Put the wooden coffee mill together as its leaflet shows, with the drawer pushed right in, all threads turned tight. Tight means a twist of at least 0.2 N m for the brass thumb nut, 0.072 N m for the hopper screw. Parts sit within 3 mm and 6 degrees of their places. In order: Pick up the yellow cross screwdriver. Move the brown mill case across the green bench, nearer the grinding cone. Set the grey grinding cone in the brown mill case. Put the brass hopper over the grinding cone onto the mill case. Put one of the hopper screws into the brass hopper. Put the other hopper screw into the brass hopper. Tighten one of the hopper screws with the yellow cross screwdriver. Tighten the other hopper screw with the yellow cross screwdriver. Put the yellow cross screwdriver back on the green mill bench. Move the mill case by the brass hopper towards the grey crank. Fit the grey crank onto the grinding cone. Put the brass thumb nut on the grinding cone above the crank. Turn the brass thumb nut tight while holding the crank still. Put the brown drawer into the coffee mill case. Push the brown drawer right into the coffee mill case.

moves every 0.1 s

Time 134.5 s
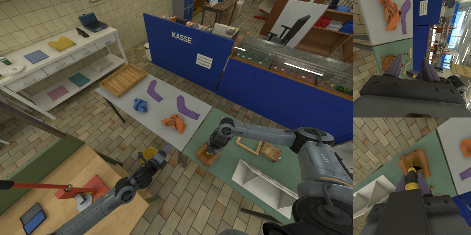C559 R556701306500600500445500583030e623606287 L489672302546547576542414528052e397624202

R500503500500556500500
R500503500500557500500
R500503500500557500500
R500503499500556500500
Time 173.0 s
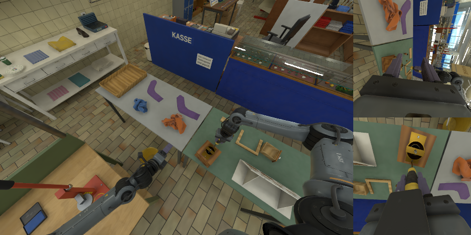C559 R574700323500600500406500534030e628597287 L489672302546547576542414528052e397624202

R500499500500444501500
R500500499500445500500
R500500500500445500500
R500500500500444500500
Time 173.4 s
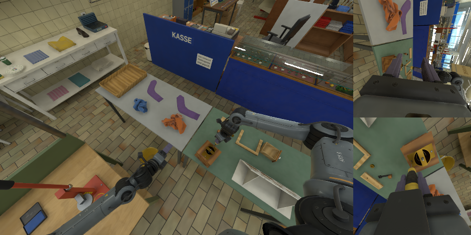C559 R574700323500600500413500451030e628596288 L489672302546547576542414528052e397624202

R501500500500444500500
R501500500500449501500
R500503500500469501500
R500505500500493500500
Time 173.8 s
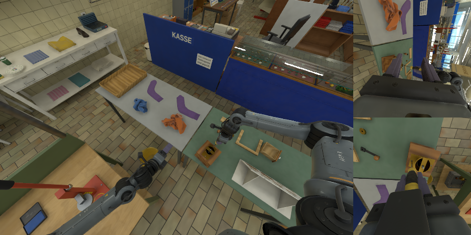C559 R574701323500600500465500406030e628595288 L489672302546547576542414528052e397624202

R500504499500522500500e498501502
R500503499500545500500e499501501
R499503499500555500500
R499503499500557500500
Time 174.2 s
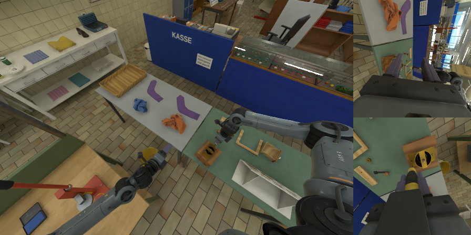C559 R574701323500600500415500448030e628595288 L489671302546547576542414528052e397624202

R500503499500556500500
R500503500500556500500
R500503500500557500500
R500503500500557500500
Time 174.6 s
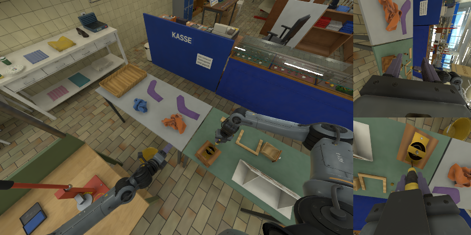C559 R574701324499600500405500530030e628597287 L489671302546547576542414528052e397624202

R500503500500557500500
R500503500500557500500
R500503499500557500500
R500503500500556500500
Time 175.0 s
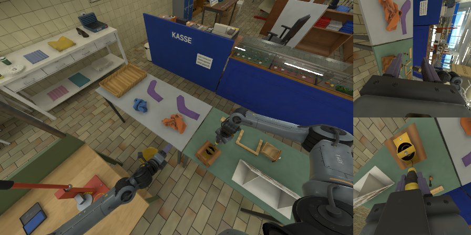C559 R574701324499600500451500587030e628599286 L489671302546547576542414528052e397624202

R500503500500556500500
R500503500500557500500e499503499
R501503499500557500500
R501504499500557500500
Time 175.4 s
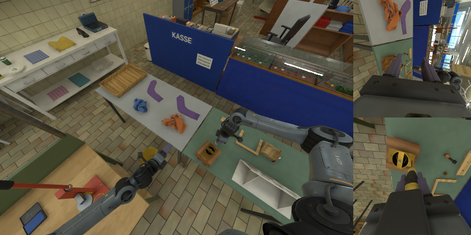C559 R574701324499600500544500590030e628600285 L489672302546547576542414528052e397624202

R500504499500557500500
R500504499500557500500
R501504499500557500500
R501504499500557500500
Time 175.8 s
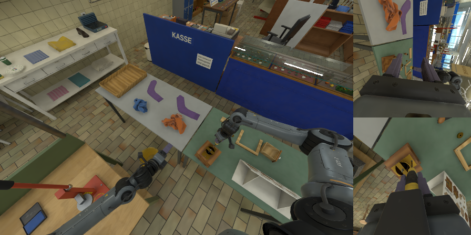C559 R574701324500600500597501525030e628602284 L489672302546547576542414528052e397624202

R500504499500556500500
R500504499500552500500e500502499
R500504499500533500500
R500504499500512500500
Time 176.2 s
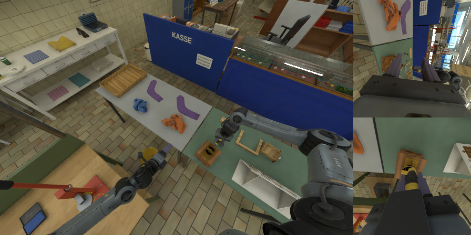C559 R574701324500600500594500466030e628603283 L489672302546547576542414528052e397624202

hold
hold
R500500498
R500497498500497500500
R500497500500477500500
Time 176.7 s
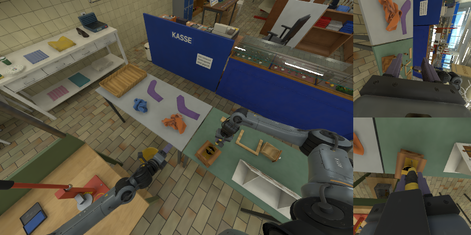C559 R574701323500600500594500466030e629602283 L489671302546547576542414528052e397624202

R500498501499455500500
R500499501500447500500
R500500500500445500500
R500500500500444500500
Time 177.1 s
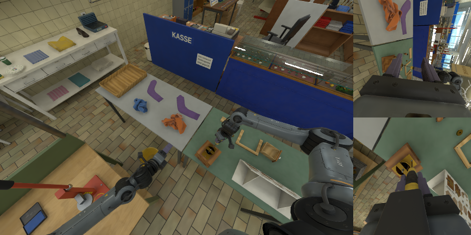C559 R574700324500600500591500541030e628601284 L489671302546547576542414528052e397624202

R499500500500444500500
R499499500500445500500
R500500500500445500500
R500500500500445500500
